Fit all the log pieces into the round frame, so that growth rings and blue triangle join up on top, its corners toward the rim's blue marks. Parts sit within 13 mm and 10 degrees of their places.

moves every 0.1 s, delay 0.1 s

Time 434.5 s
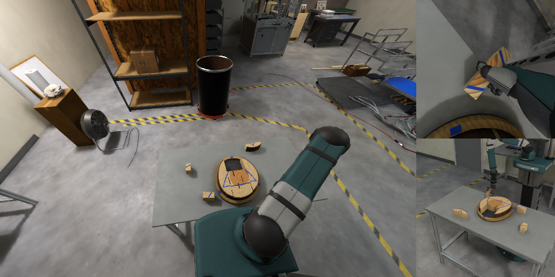C549 R592735330482580557523560424000t567582579i522552576m505552579e595587325

R501494507500499500500
R502493516500497500500
R504493524500495500500
R504490527500495500500
R503485527500495500500
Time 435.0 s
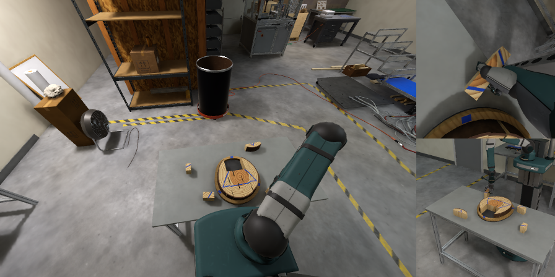C549 R593731338479580556527560425000t567581580i522552576m505552579e591584326

R501473525500495500500
R498464522500493500500
R490468516500484500500
R483478509500473500500
R478489503500462500500
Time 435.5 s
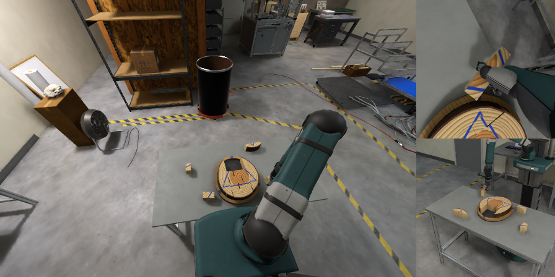C549 R590717350468580551542560432000t567581580i522552576m505552579e582572326

R476496499500455500500
R478499497501453500500
R481499498501452500500
R485499499500452500500
R488498501500452500500
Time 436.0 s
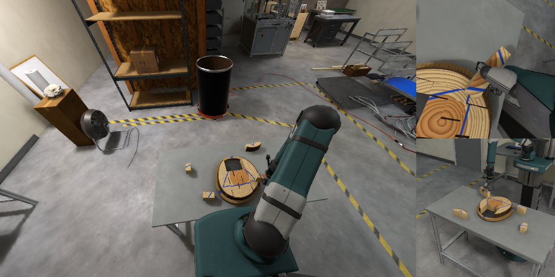C549 R578715348441580510579560487000t567581580i522552576m505552579e577569327

R491499503500452500500
R494499506500452500500
R496499510500452500500
R498498514500452500500
R498499517500452500500
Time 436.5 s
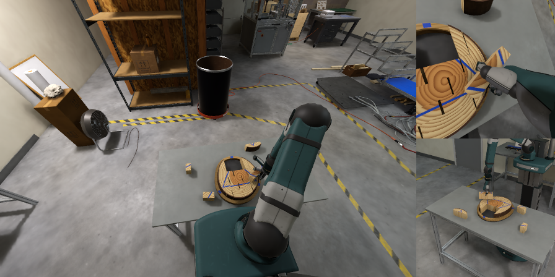C549 R574714349456580459558560555000t567581580i522552576m505552579e572570330

R498499520500453500500
R497499524501452500500
R496499527501452500500
R494499530500453500500
R492499533500453500500
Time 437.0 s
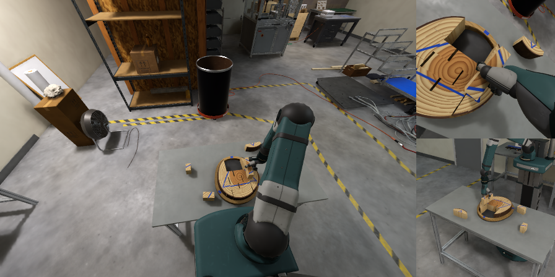C549 R574714361506580440492560579000t567581580i522552576m505552579e566573336

R489499536501452500500
R485499536501452500500
R481498537500452500500
R478499537500452500500
R474499537501452500500
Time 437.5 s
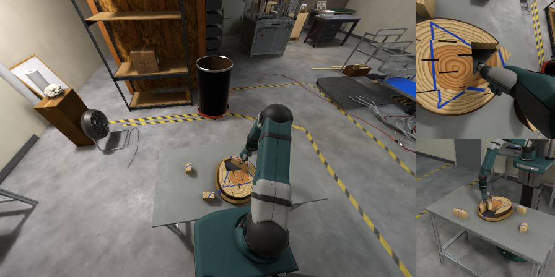C549 R568713382551580467433560543000t567581580i522552576m505552579e555579342

R472500534501454500500
R477501526500465500500
R484502516500477500500
R492501508500488500500
R497501503501495500500
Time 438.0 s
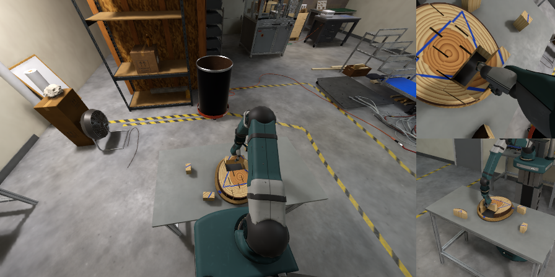C549 R557714397560580505420560493000t567581580i522552576m505552579e544584346

hold
R500500500500500500500
R500499500
hold
hold
R500500500
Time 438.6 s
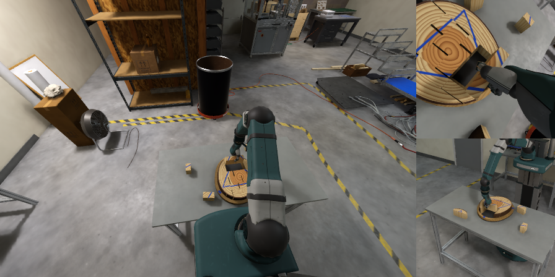C549 R556714397560580507421560492000t567581580i522552576m505552579e544585346

R500501500
R500503501
R501507501
R501513500
R500519500
R500524500
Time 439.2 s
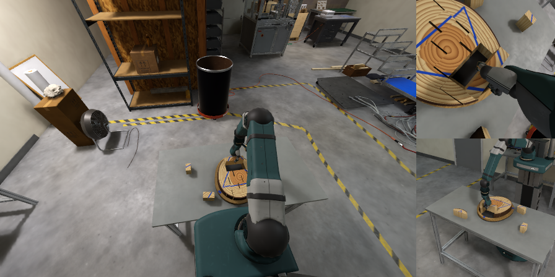C549 R557718398560580507421560492000t567581580i522552576m505552579e544588348

R500526500
R500523500
R500519500
R500513500
R500507500
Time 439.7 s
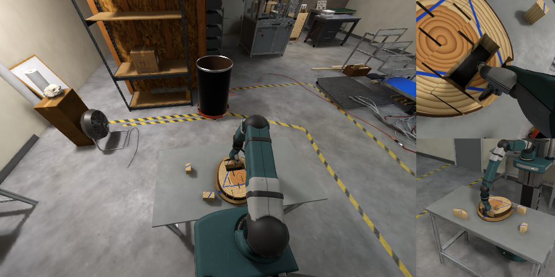C549 R556730398560580506421560492000t566581580i522552576m505552579e544598350

hold
R500503500
hold
hold
Rt511495499
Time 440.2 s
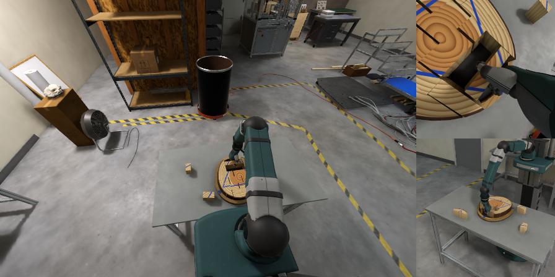C549 R556732398560580506421560491000t567581579i522552576m505552579e544600351

Rt515492499
R500502499500500500500t515492499
Rt514491498
Rt514490498
Rt513489497
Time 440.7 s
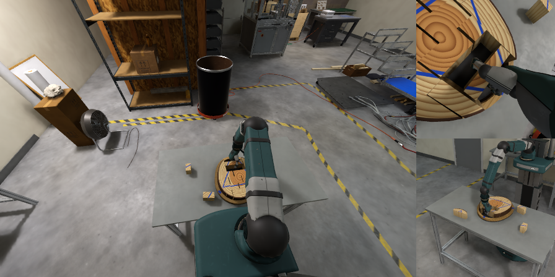C549 R556732398560580506421560491000t585571578i522552576m505552579e544600351

Rt512489497
Rt510489496
Rt508492496
Rt505495497
hold
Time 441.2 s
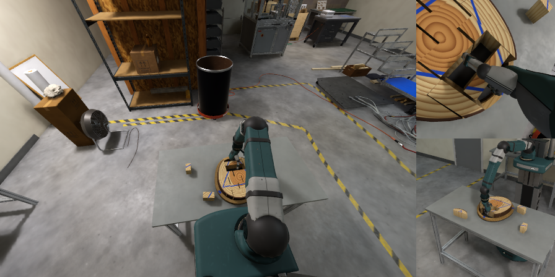C549 R556732398560580506421560491000t602556573i522552576m505552579e544600351

Rt502499499
Rt503501495
R500501502500501500500
R499501503500502500500t502502496
R500501499t501502496
R501500493t501503496
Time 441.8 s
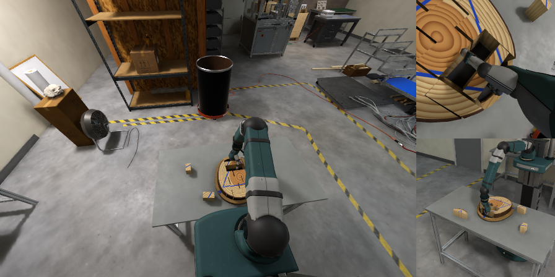C549 R556733398560580505420560493000t606556567i522552576m505552579e544601351

R502499487t500503496
R503500483t500502496
R504500482t500502497
R504500483
R503500484
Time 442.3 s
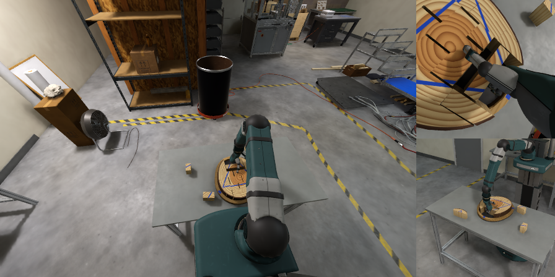C549 R558733391560580505420560493000t607559561i522552576m505552579e545597350

R502500487
R501500491
R501499495
R500498500
R499497504
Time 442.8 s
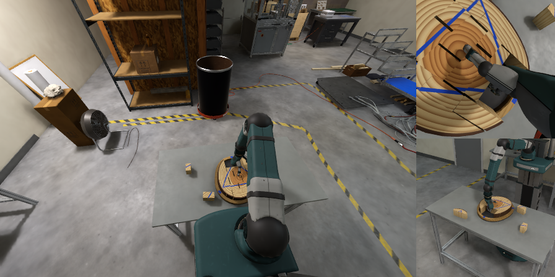C549 R559733386560580505420560493000t607560561i522552576m505552579e546594349

R499493504
R500487502
R500476501
R500468501t500501500
R500471500
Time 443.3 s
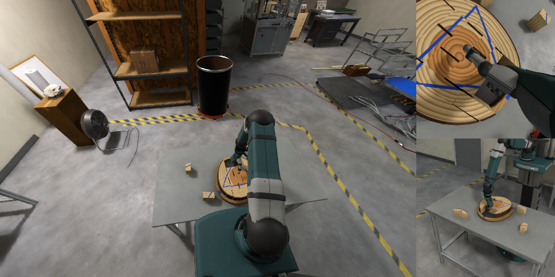C549 R558724387560580505420560493000t607560561i522552576m505552579e546589348

R500480500
R500490501
R500495500
hold
hold
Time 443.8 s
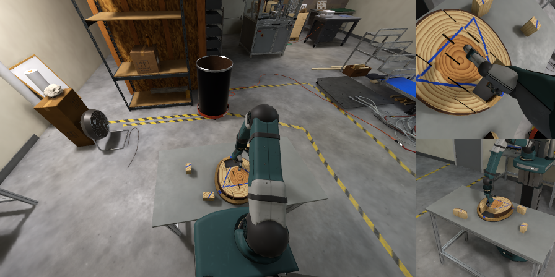C549 R558717387560580505420560493000t607561561i522552576m505552579e545582345

hold
R492500500500506500500
R481501500500514500500t500500499
R464501499500523500500
R450501497500532500500
R441501495500537500500t500500499
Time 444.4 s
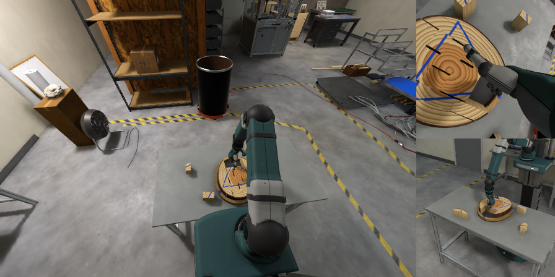C549 R550717386560580493421560509000t607561560i522552576m505552579e540582345

R435502495500539500500
R432502495500539500500
R428502495500540500500
R425502495501539500500
R424502495501538500500t501499499
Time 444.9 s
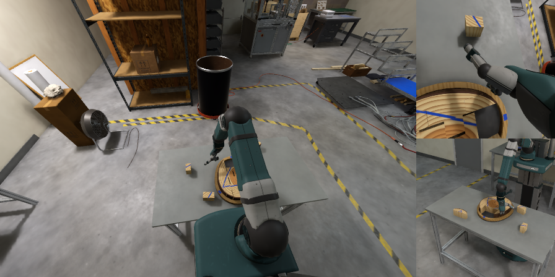C549 R514718382540579455447561559000t607561559i522552576m505552579e521584344

R425501497501537500500
R429501498500535500500t502498499
R446501499500526500500
R466501499501516500500t502498499
R484500500501508501500t502498499
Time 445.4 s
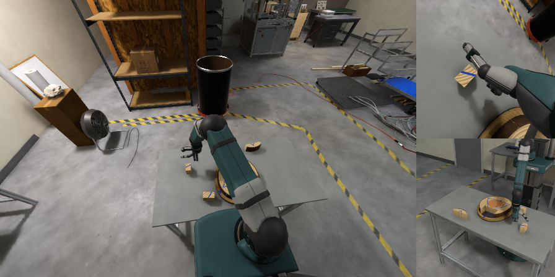C549 R475718379507579440492561579000t609559558i522552576m505552579e502589340

R494500500501504500500
Rt501498499
R500500500500500500500t501499499
R500500500
hold
R501500498t501500499
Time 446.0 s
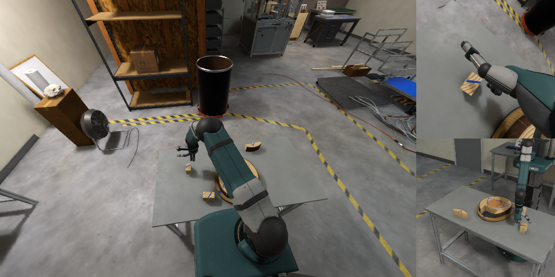C549 R470718379501580440498560580000t611556556i522552576m505552579e500590339

R502503488500499500500
R504507478500498500500
R504515475500498500500t501499499
R503522479500498500500
R502527488
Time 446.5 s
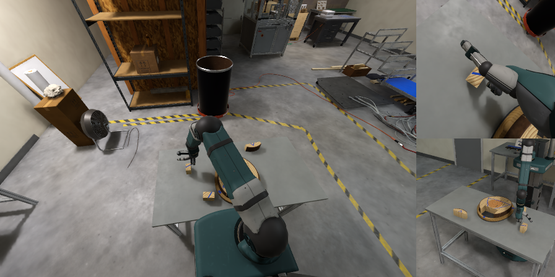C549 R472722372503580440497560580000t612556555i522552576m505552579e499589338

R501529496t500499500
R500522500t500500501
R500514500
R500507500t499501501
Rt500499501
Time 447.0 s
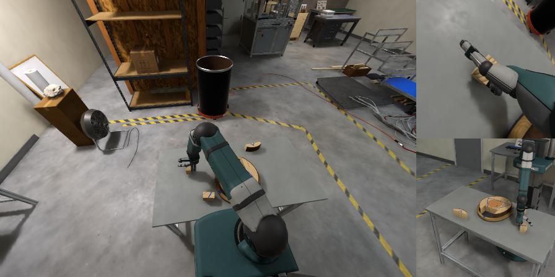C549 R472734368503580440496560580000t613555555i522552576m505552579e497598340

Rt500499502
Rt499500502
Rt497489512
Rt496488513
Rt495492515
Rt484512516
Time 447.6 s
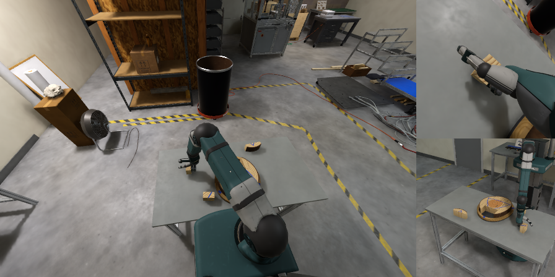C549 R472735369503580440496560580000t610548566i522552576m505552579e497599340

Rt481516513
Rt481518508
Rt481518502
Rt481517498
Rt480516497
